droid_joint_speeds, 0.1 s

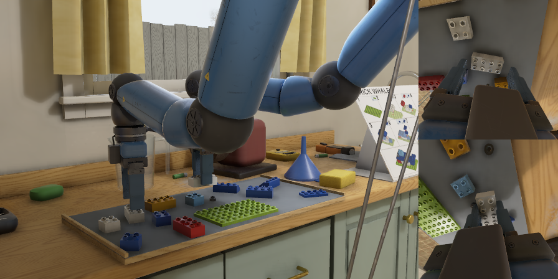R joints -21 33 64 0 -97 -58, 596 -19 62, 1 0 -100, 98 -18 1, 31. L joints -3 21 83 0 -104 75, 561 189 56, 0 0 -100, 95 -32 0, 80. Torso joints 803. Base. Camera -271 624 303, 79 -60 -14, -61 -79 -2

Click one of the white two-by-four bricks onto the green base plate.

[-0.26, -0.59, 0.97, 0.04, -0.45, -0.11, 0.78, 0.00, 0.02, -0.04, 0.00, 0.02, 0.00, 0.15, 0.000, 0.000, 0.000, 0.00]
